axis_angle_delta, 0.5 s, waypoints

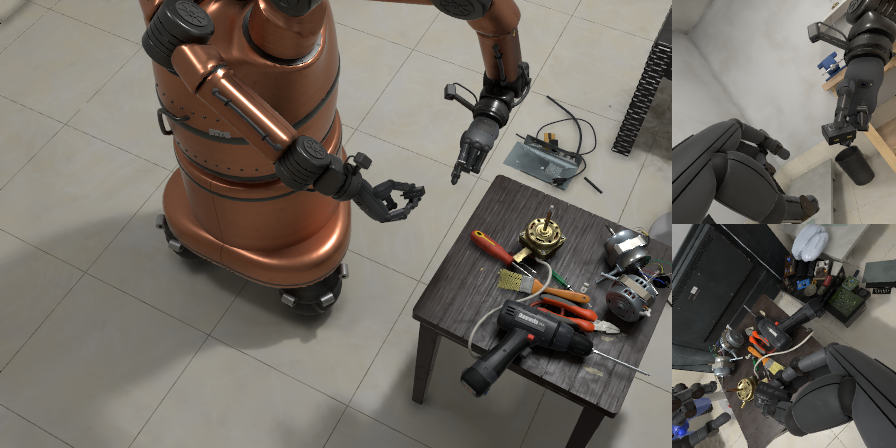R 212 486 318, -85 49 -21, 47 49 -74, 7, tips 12 30 104, 19 49 106, 5 50 105, -9 36 47. L 142 539 322, 69 -9 -72, -71 -25 -66, 29, tips 13 -11 104, 13 -68 105, 5 -37 63, -8 -34 56. Camera 1039 821 1460, -50 -30 -81, -48 88 -2

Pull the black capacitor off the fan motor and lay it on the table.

right position: 0.0 0.0 0.0; gripper: 0.0; thumb: 0.7 4.1 -2.7; index: -0.4 -2.8 -1.6; middle: -0.1 -2.2 -1.5; ring: 0.0 0.0 0.0
left position: 3.7 -3.8 3.2; rotation: 0.26 0.55 -0.79 11.1; gripper: 2.9; thumb: 0.0 0.0 0.0; index: 0.0 0.0 0.0; middle: 0.0 0.0 0.0; ring: 0.0 0.0 0.0
